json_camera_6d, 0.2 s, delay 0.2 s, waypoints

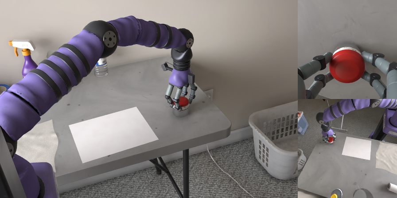R 120 12 1265, 4 83 56, 68 -44 59, 46, tips 19 -31 145, 18 31 146, -18 29 145, -18 -30 146. Camera 778, -4 -82 -56
{"arm": {"position": [0.120, 0.012, 1.265], "rotation": [-0.734, -0.359, 0.577, 0.678, -0.436, 0.591], "gripper": 0.046, "thumb": [0.019, -0.031, 0.145], "index": [0.018, 0.031, 0.146], "middle": [-0.018, 0.029, 0.145], "ring": [-0.018, -0.030, 0.146]}}

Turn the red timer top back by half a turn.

{"arm": {"position": [0.119, 0.011, 1.265], "rotation": [-0.726, -0.362, 0.585, 0.687, -0.431, 0.586], "gripper": 0.052, "thumb": [0.019, -0.035, 0.146], "index": [0.018, 0.033, 0.146], "middle": [-0.018, 0.032, 0.146], "ring": [-0.018, -0.032, 0.146]}}
